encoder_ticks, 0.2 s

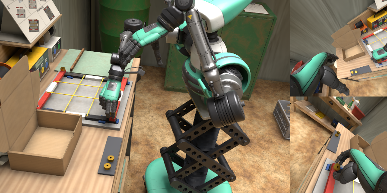R joints 98 21 -91 98 80 -53 14, 470 116 923, 1 -1 -100, 40 92 -1, 29, tips 15 24 124, 24 69 125, 6 69 125, -10 41 65, -21 39 59. L joints 116 66 -48 104 88 -115 34, 413 323 1268, 0 0 -100, -100 0 0, 96, tips 15 12 123, 21 -106 124, 4 -106 125, -13 -107 122, -28 -104 102. Torso joints 218. Base. Camera 589 1151 1701, -20 -81 -55, -98 18 9
3160,2284,1010,3161,2958,1447,2204,29,15,24,124,24,69,125,6,69,125,-10,41,65,-21,39,59,3371,2803,1502,3226,3046,741,2434,96,15,12,123,21,-106,124,4,-106,125,-13,-107,122,-28,-104,102,218,0,0,2048

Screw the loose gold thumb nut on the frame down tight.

3110,2255,1071,3047,3161,1391,1791,30,15,24,124,24,69,125,6,69,125,-10,41,67,-21,39,58,3371,2803,1502,3226,3046,742,2433,96,15,12,123,21,-106,124,4,-106,125,-13,-107,122,-28,-104,102,218,0,0,2048
